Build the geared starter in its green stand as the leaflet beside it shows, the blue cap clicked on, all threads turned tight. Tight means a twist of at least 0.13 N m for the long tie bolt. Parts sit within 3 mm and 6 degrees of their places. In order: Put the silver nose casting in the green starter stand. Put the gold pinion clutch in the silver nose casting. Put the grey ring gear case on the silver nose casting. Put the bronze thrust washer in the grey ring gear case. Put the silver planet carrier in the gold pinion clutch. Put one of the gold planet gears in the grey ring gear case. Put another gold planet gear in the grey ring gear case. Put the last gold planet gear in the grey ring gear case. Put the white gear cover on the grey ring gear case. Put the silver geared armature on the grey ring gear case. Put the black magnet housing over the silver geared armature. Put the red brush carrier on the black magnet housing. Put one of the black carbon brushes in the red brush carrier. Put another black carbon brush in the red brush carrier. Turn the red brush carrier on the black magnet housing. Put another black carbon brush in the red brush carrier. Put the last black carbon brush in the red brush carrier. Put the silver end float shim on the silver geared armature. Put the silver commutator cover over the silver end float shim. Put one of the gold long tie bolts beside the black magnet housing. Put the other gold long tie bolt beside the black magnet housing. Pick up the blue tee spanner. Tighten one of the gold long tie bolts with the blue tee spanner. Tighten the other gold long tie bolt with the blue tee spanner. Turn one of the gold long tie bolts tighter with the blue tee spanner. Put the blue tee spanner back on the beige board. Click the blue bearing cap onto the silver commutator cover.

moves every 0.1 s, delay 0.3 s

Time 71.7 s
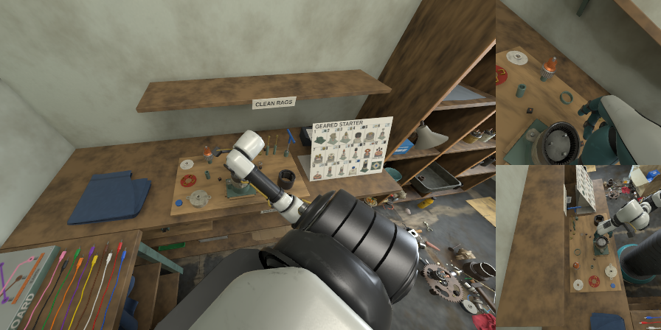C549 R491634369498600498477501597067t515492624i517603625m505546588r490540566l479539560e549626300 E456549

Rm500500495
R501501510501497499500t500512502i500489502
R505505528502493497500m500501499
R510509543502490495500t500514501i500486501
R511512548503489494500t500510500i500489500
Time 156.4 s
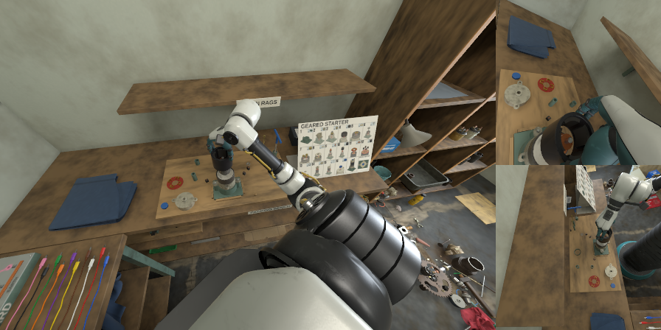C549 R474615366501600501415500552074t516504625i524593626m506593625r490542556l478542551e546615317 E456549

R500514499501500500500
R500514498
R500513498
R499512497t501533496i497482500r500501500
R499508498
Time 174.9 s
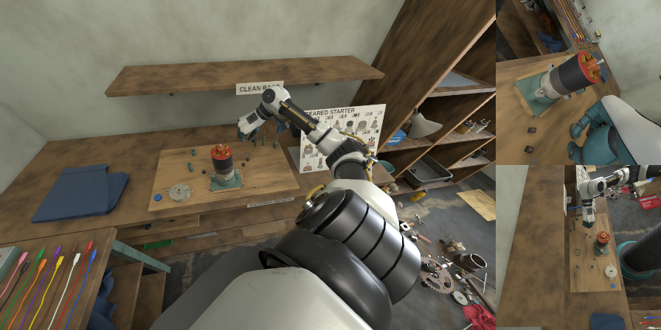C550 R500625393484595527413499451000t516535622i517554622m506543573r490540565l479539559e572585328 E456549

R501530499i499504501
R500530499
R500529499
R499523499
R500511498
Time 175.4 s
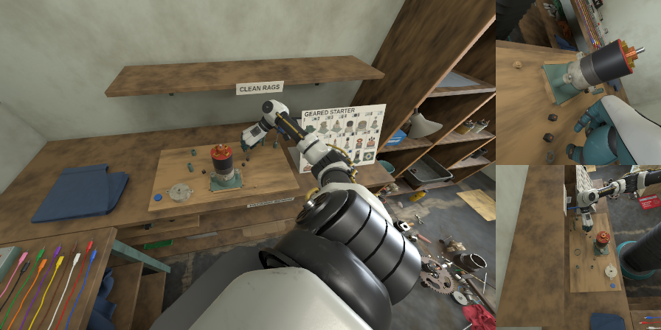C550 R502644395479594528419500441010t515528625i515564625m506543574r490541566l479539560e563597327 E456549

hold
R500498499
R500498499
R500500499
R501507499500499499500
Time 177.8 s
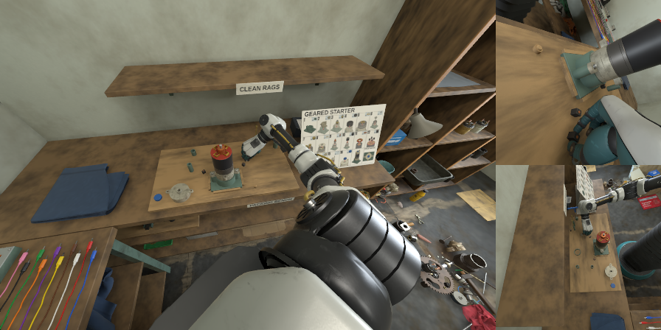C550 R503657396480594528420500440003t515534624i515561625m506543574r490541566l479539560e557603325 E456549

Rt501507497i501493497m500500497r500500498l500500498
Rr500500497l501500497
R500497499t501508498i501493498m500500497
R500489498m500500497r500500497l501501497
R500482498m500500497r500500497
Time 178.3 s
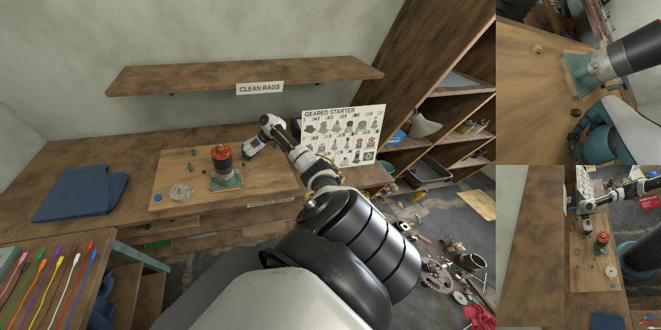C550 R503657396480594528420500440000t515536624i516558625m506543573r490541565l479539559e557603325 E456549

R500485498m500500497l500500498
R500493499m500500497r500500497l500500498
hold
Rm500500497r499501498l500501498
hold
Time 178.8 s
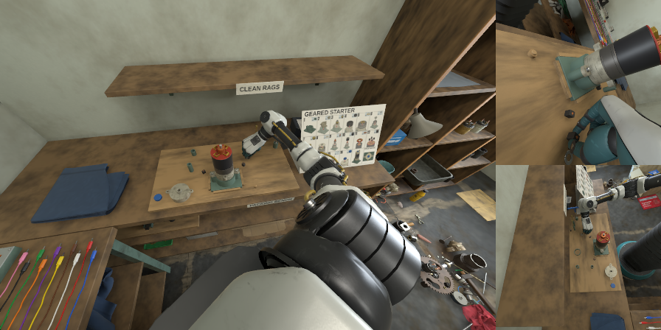C550 R503653395480594528420500440000t515536624i516559626m507544568r490540560l479540555e559601326 E456549

R500495498
R500488499m500501499r500501499e499492501
R500479499e498483501
R499472499e497476501
R500471498e498475500
R500474498e497476500
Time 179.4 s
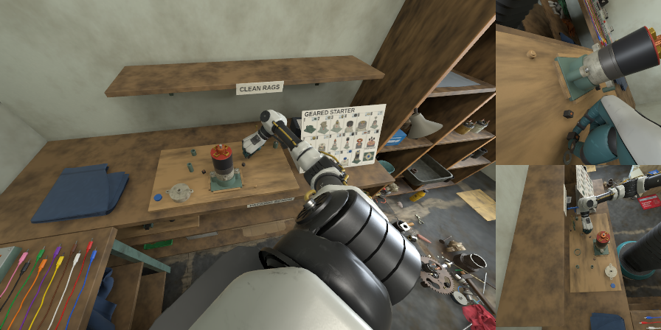C550 R503652396480594528420500440001t515536624i516559626m507544565r490541558l478541552e559599326 E456549

R500479499e495478500
R500487499e494484499
hold
hold
R499499498
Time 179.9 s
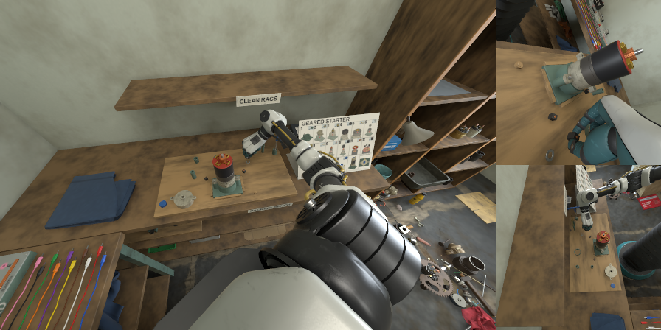C549 R501651397480594528420500440001t515536624i516559626m507545564r490542557l479541552e557601327 E456549

hold
hold
R487479497500497499500
R474462494499495499500
R466450493499494499500
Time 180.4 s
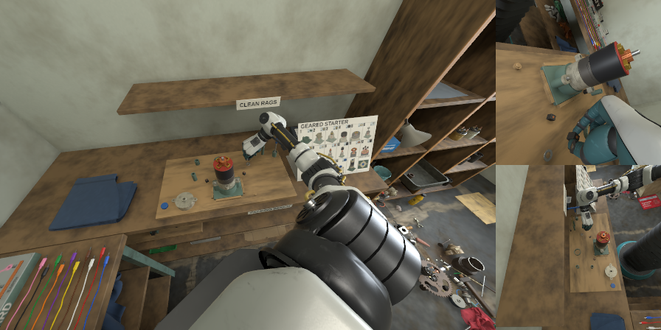C549 R501653397480594528420500440001t515536624i516559626m507545564r490542557l479541552e556602327 E456549

R466452491498494498500
R466452489498493498500
R466454485498493498500
R467457479498492498500
R468463472498491498500
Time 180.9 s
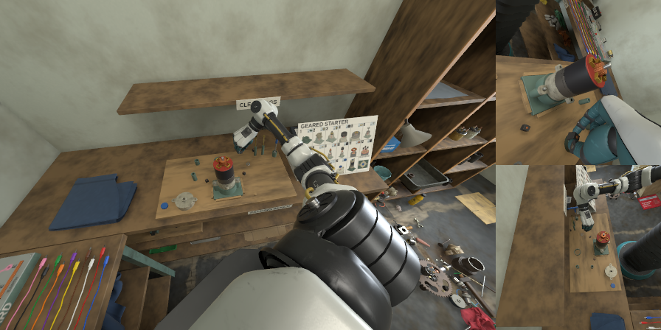C549 R488634394479595524426501433001t515536624i516559626m507545564r490542557l479541552e546600332 E456549

R472475462498490498500
R477487455498490498500
R484504459498491498500
R489513469498493499500
R495512483
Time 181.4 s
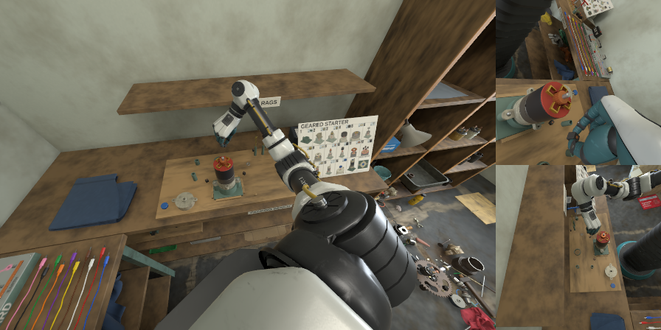C549 R474618383479596519435501424001t515536624i516559626m507545564r490542557l479541552e535601333 E456549

R498504493
hold
hold
hold
R502498498494501504500
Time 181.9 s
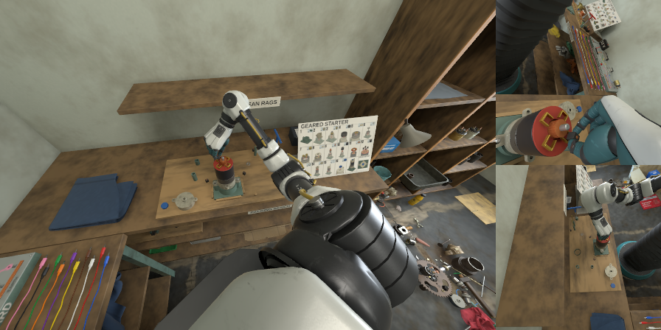C549 R469622370480597515443501418001t515536624i516559626m507545564r490542557l479541552e533607329 E456549

R505498497487503508500
R506499499486503509500
R504500500488501508500
R501501500493500505500
R500502499
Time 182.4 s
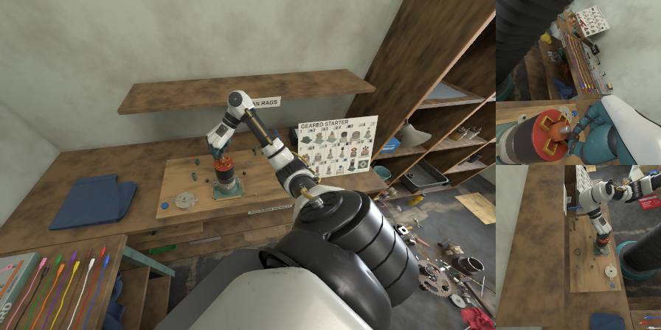C549 R470622370474596504441488420001t515536624i516559626m507545564r490542557l479541552e537605330 E456549

hold
R500500499501500499500
R500498498506500496500
R499499497510500493500
R498499495513500491500
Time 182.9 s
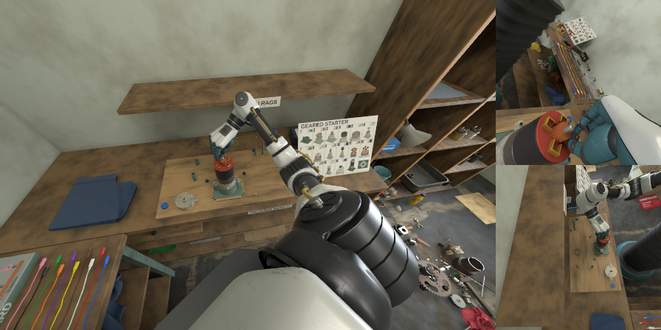C549 R470623370468595496442478422001t515536624i516559626m507545564r490542557l479541552e540604330 E456549

R497499495513500491500
R498499496509500494500
R499500498
hold
hold
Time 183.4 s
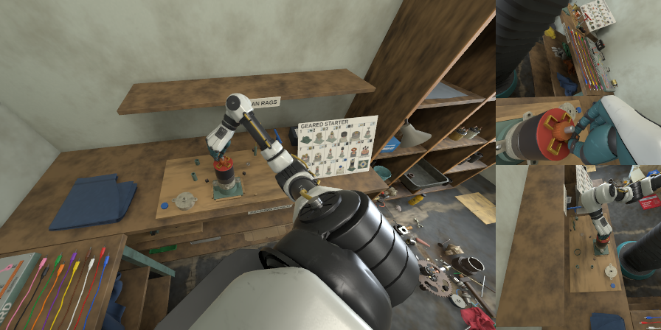C549 R470623369480597513441499420001t515536624i516559626m507545564r490542557l479541552e537607328 E456549

hold
hold
hold
hold
R499498498
hold
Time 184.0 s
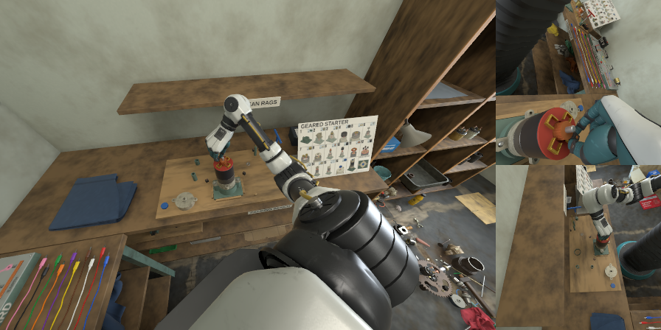C549 R470624369481597515441500420001t515536624i516559626m507545564r490542557l479541552e536608328 E456549

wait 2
Rt500504499i500496499
Rt500499500i500499500
Rt500498500i500502500
Rt500496500i499504500
hold
Ri500502500m500500502r500500501l500500501
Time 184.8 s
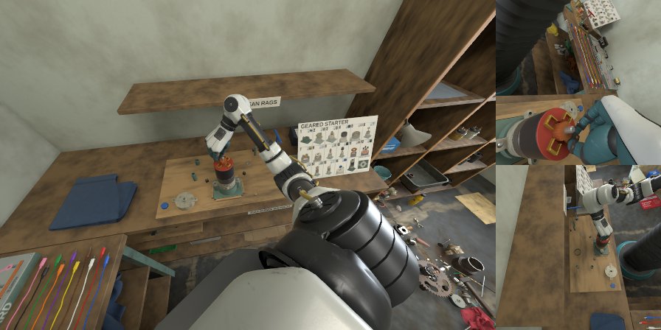C549 R470624369481597515441500420002t515535624i516559626m507545564r490542557l479541552e536608328 E456549

Rt500499500m500499505r500498503l500499504
Rt500499500m500500504r500499506l500499503
R500494498m499501504l500500503
R500487498m499501503r500500504l500500503
R500481498m500500502l500500502
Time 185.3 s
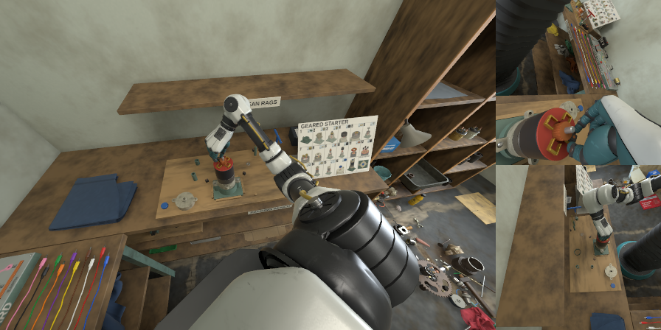C549 R470624369481597515441500420007t515532624i515563626m507544568r490540560l478540555e536608328 E456549

R499480499m500500502r500500502l500500502
R499484499m500500502l501500501
R500491498r500500501
R500496498l501499501
Rm500499501
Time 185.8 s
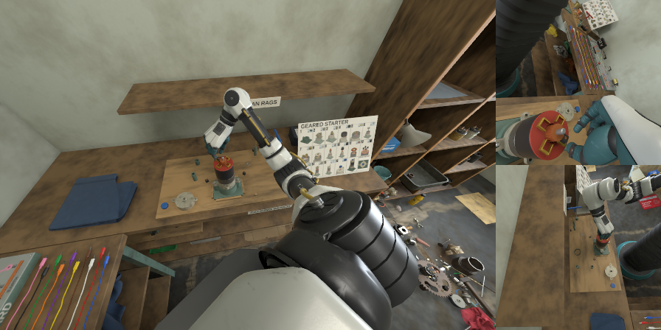C549 R470618369481597515441500420008t515531624i516563626m506545572r490540565l478540558e535606330 E456549

hold
R499499499500503500500t500495500i499504500m500499501
R493502502498515500500
R487506506496530500500
R483508507495538500500
R483509507495540500500
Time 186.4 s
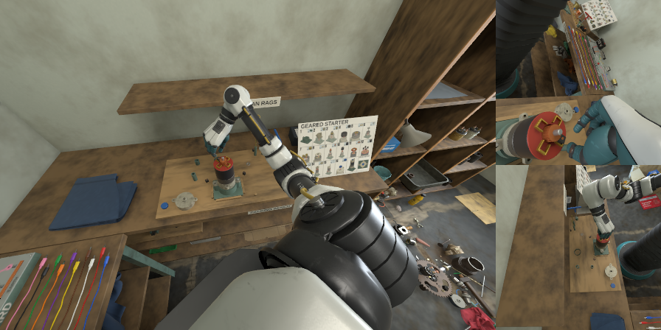C549 R470617369481597515438500421011t515529624i515565626m506544574r490540566l479539560e536606330 E456549

R483509507496540501500
R484508507496540501500
R484508507496540501500
R485508507496540501500
R486509506496540501500
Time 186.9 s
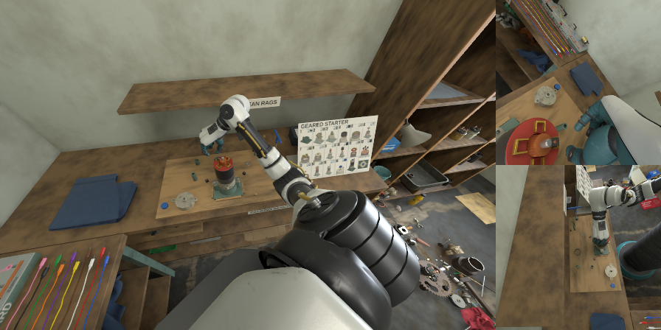C549 R463621373490598515405496469014t515526624i515567626m506544574r490540566l479539560e535612324 E456549

R486509505496541502500
R487509504496541502500
R488508504497540502500
R489508503497540502500
R490509502497540502500
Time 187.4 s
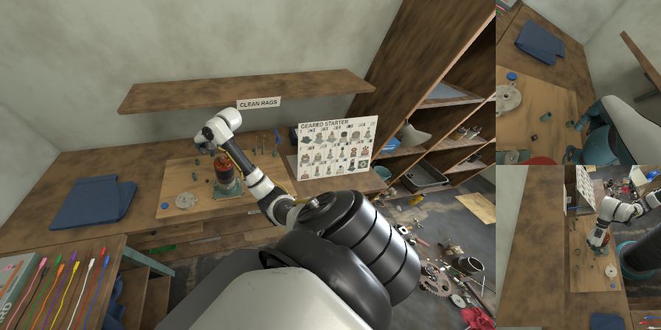C549 R456626377497599511408494538014t515526624i515567626m506544574r490540566l479539560e520622312 E456549

R491509501497540502500
R492509500498540503500
R494508498499541504500
R496508496499540504500
R497509495500540504500
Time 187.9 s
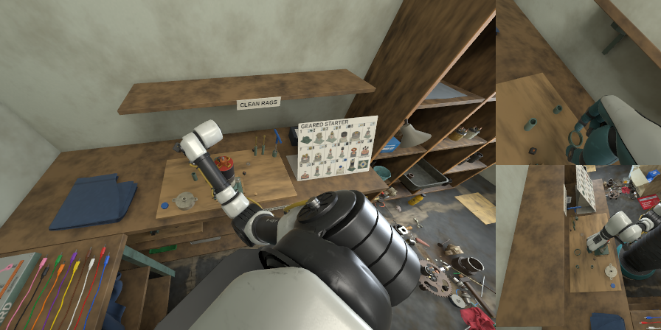C549 R451631379498600505453495588014t515526624i515567626m506544574r490540566l479539560e501624299 E456549

R498511494500540505500
R498512493500540505500
R498514493500540505500
R498520494501538505500
R498525495501534504500
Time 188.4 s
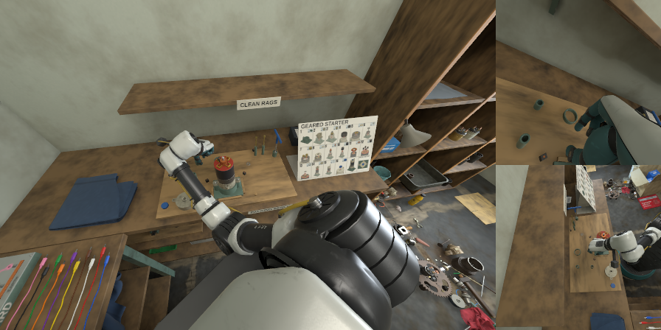C549 R449637378494600506521496598014t515526624i515567626m506544574r490540566l479539560e489621291 E456549

R500528496500522503500
R500528498500510502500
R501529499
R500529499500500500500
R500529498
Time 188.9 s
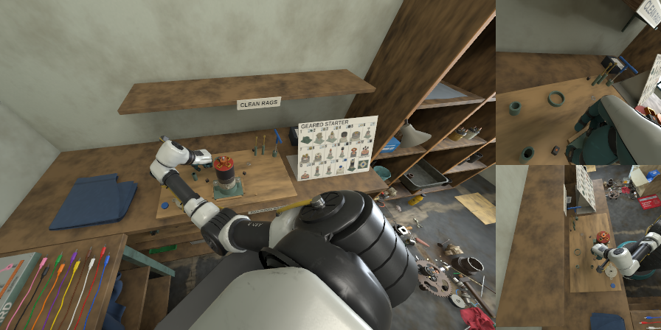C549 R448649376491599511573499568014t515526624i515567626m506544574r490540566l479539560e484617292 E456549

R500526498
R500516499
hold
R500499499
hold
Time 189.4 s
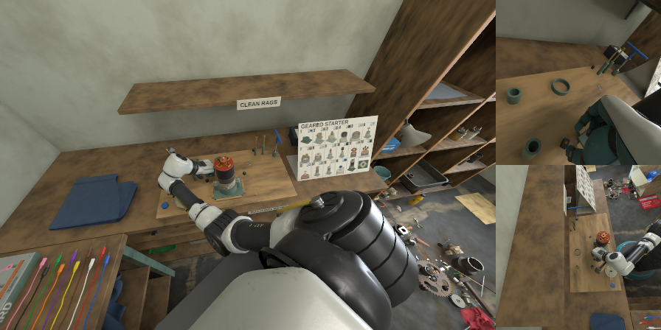C549 R448663376491599511574499568014t515526624i515567626m506544574r490540566l479539560e486618292 E456549

hold
R500507499500501500500
R500516500500502500500
R500518500500502500500
R500513500
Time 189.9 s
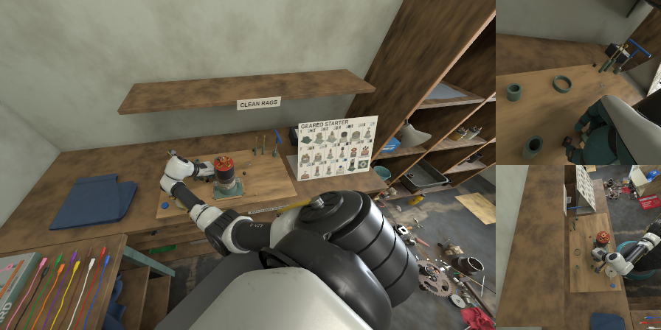C549 R448666376491599511574500567014t515526624i515567626m506544574r490540566l479539560e486618292 E456549

R500506499
R500501498
hold
hold
hold
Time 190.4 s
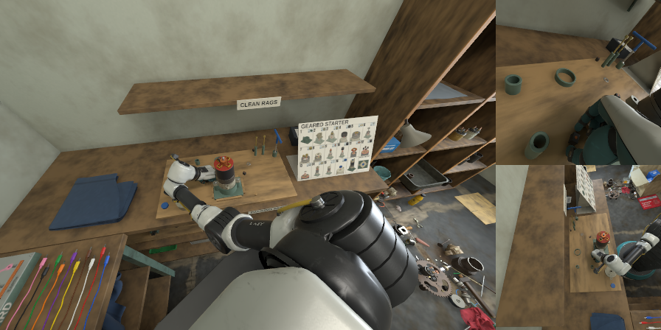C549 R448672376491599511575500566014t515526624i515567626m506544574r490540566l479539560e486618293 E456549

Rt500505500i501494500
hold
Rt500505500i501493500
Rt500504500i500493500
Rt500504500i500494500
Rt500501500i500497499
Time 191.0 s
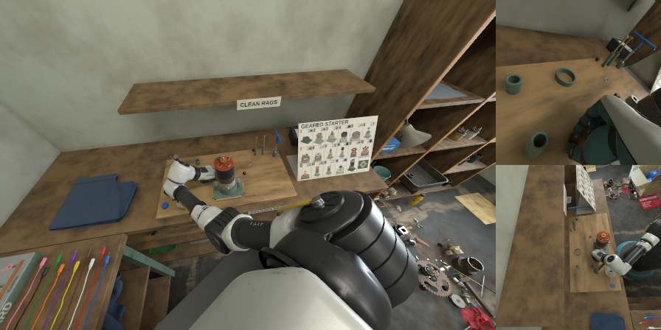C549 R448672376491599511575500566007t515530624i516561626m506543574r490540566l479539560e486618293 E456549

Rt500506498i501493497m500500499r500500499l500500499
Rt501508498i502492497m500500497r500500497l500500497
R500489499t501510497i501491497
R500471499i501492498m500500497r500500497l501500497
R500456499t501508498m500500497r500500497
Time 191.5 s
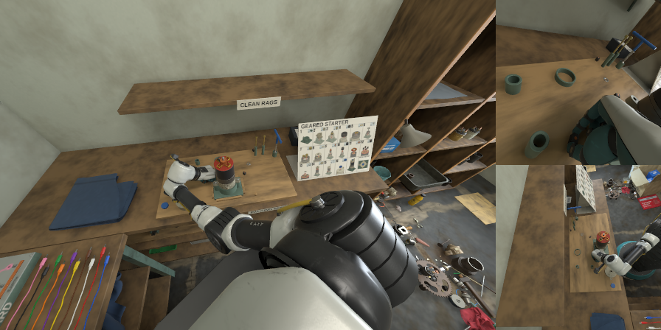C549 R448672376491599511575500566004t515532625i516557626m506544573r490540565l479539558e486618293 E456549

R500451498m500500497r500500497l501501498
R500451498
R500451499m500500497r500501497l500501498
R503455505500498500500
R509463515500495500500
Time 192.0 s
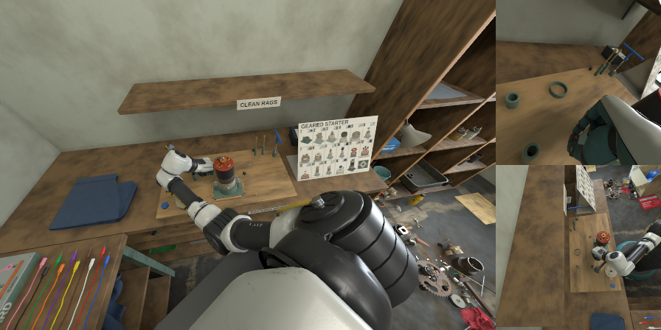C549 R448654376491599511575500566004t515532624i516558626m506544568r490540560l479540555e484617293 E456549

R517475528500492500500m500501498r499501499l500501499
R524487540500489500500
R532495543500487500500
R541498539500486500500
R548498526501486500500
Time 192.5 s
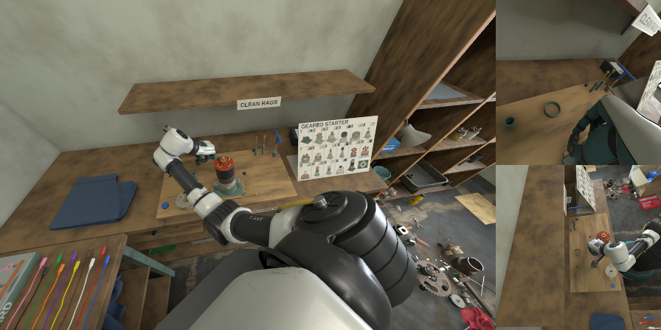C549 R453639384490599510570500572004t515532624i516558626m506545565r490541558l479541553e485615298 E456549

R553498514501487500500
R556498503501488500500
R557498496501490500500
R558498492500491499500
R557498490500491499500
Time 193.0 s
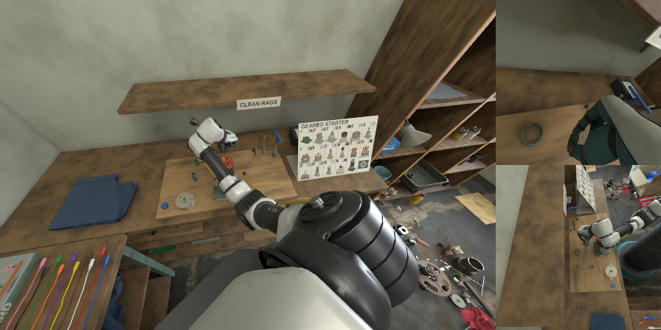C549 R475639399488599507551500586004t515532624i516558626m506545565r490541558l478541552e504619309 E456549

R556499489500491500500
R554501489500492500500
R541507490500494500500
R522516494
R505523497499499500500
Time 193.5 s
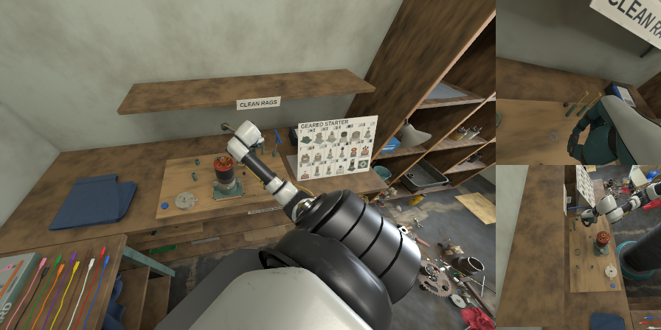C549 R503639395487599506536499593004t515532624i516558626m506545565r490541558l478541552e543622310 E456549

R498525499
R498525500
R499525500
R500524500
R500524499
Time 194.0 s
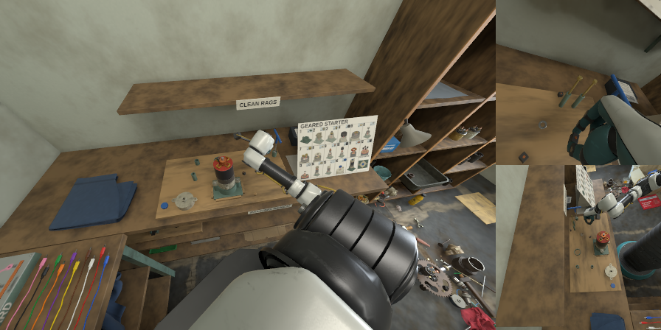C549 R511649393487599505532500595004t515532624i516558626m506545565r490541558l478541552e562617307 E456549

R500524499
R500525499
R499524499
R499524499
R499519500
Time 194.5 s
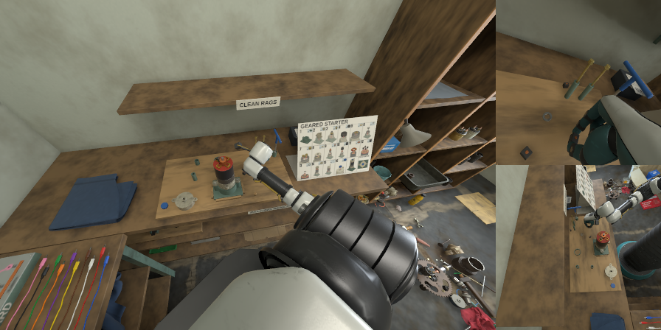C549 R511662394487599505532500595004t515532624i516558626m506545565r490541558l478541552e557622302 E456549

R499511500
R499504500
R500501499
R500500499
hold
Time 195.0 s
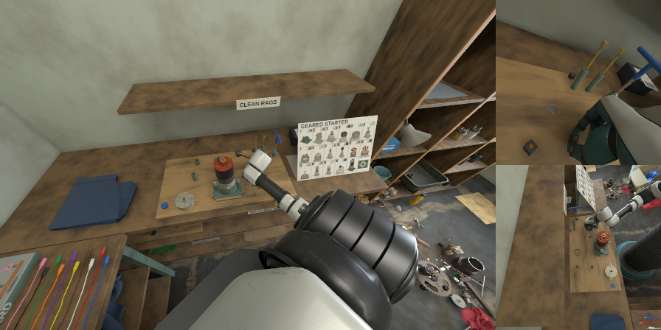C549 R511672394487599505532500595004t515532624i516558626m506545565r490541558l478541552e553625299 E456549

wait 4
R499499500
hold
hold
hold
Rt500504499i501496499
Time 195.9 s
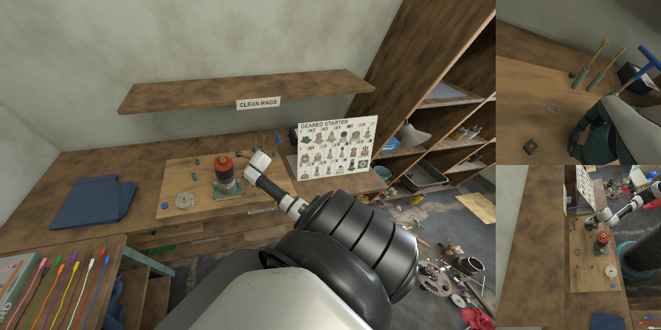C549 R511672394487599505532500595004t515532624i516558626m506545565r490541558l478541552e553625299 E456549

Rt501500500i500499500
Rt500498500i500502500
Rt500496500i499504500
Rt500491500i499512499m500500502r500500502l500500502
Rt500493500i499510499m500498504r500499504
Rt500498500m500499503r500500504l501497503
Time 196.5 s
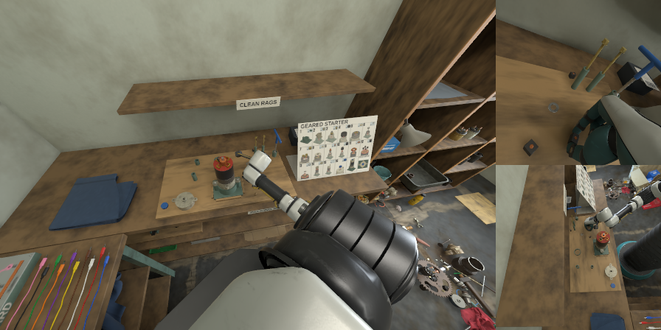C549 R511672394487599505532500595007t515530625i516559626m506545565r490541558l478541552e553625299 E456549

Ri500501500m500498504r500500504l501498503
R499498500500490500500m500499504l500500503
R499498500500474500500r500500502l500500503
R500498500500460500500m500500502r500500502
R500498500500455500500m500501502
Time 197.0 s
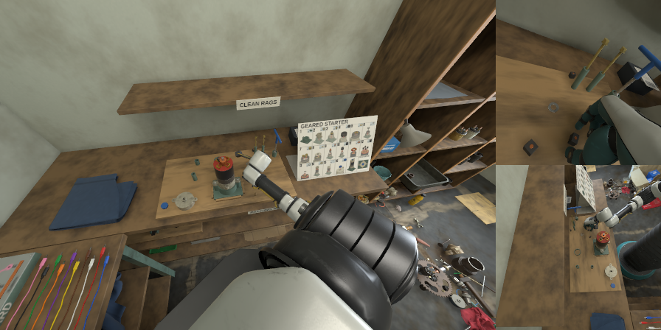C549 R511673394487599505532500595016t515525625i515569625m506543570r490541563l479539556e553625299 E456549

R500498500500456501500r500499501l501500501
R499498500500459501500r500499501
R499498500500461500500m500501501
R498498501500463500500
R498497501500464500500
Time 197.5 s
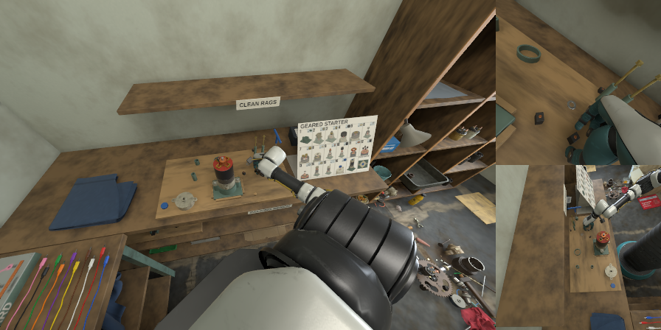C549 R511673394488599494459500591016t515525625i515569626m507543573r490540566l479539559e569613306 E456549

R499498500500463500500
R499498500500462500500
R498498499500466501500
R497497498500480501500
hold
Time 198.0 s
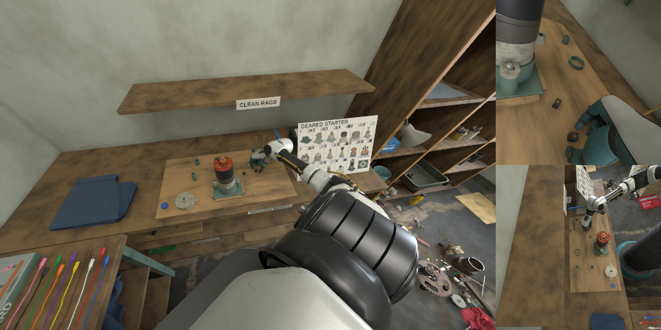C549 R511673394494599488412500548017t515525625i515569626m507544574r490540566l479539559e565607317 E456549

hold
hold
hold
hold
R500499498500499500500
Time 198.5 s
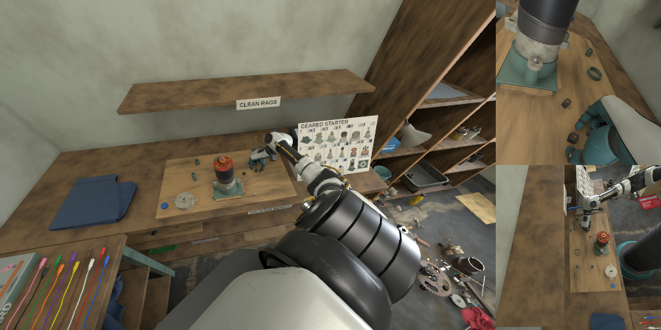C549 R511672394495599487405500532017t515525625i515569626m507544574r490540566l479539559e561607321 E456549

hold
R500498498500499499500
hold
hold
hold
Rt500506500i500494500
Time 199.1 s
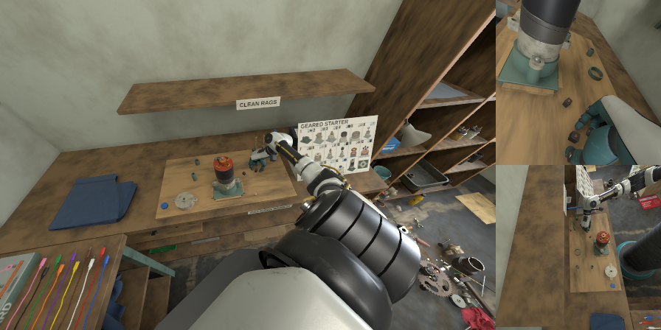C549 R511673394496599487405500531017t515525625i515569626m507544574r490540566l479539559e560607321 E456549

hold
Rt500506500i500494500
Rt500505500i501494500
Rt500505500i501494500
Rt500505500i501494500
Rt500505500i501494500
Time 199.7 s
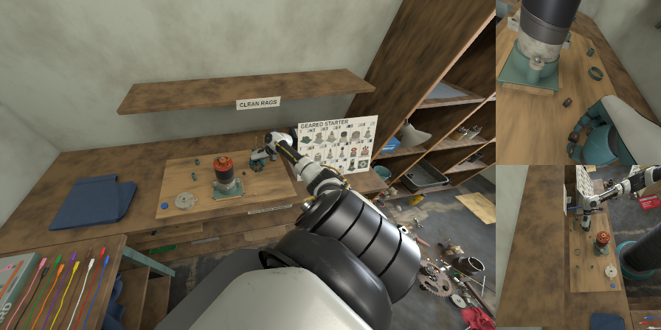C549 R511673394496599487405500531006t515532625i515562626m507544574r490540566l479539559e560607321 E456549

Rt500504498i500496498
Rt501508497i501492497m500500497r500500497l500500498
hold
R494489498499499500500t501509498i502491498m500500497r500500497l501500497
R484473496498499499500i501491497m500500497r500500497
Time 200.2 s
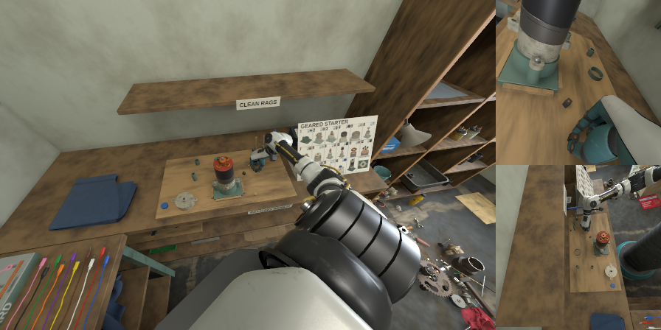C549 R511672394496599487405500531001t515534625i516558626m507544574r490540566l479539559e560607321 E456549

R474459495498498497500m500500497r500500497l501500498
R466454494497497496500m500500497r500500497l500500498
R462454494496496495500
R461455494495496495500m500500497r500501498l500501498
R461455493496497496500
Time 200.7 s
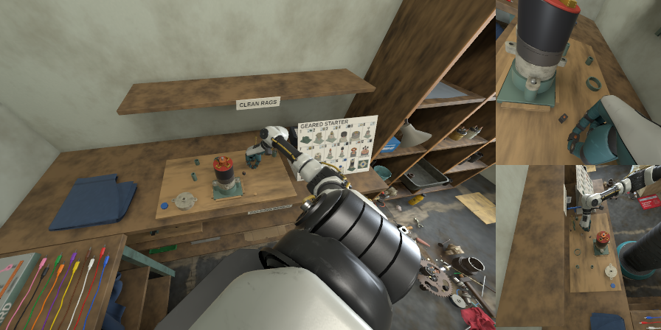C549 R504662392499599485404503529001t515535625i516557626m507544569r490540561l479539555e560606322 E456549

R461455493497498497500
R460455491501500499500m500500498r500501499l500501499
R460457489505504502500
R463459483510508506500
R467460475513512509500r499501499
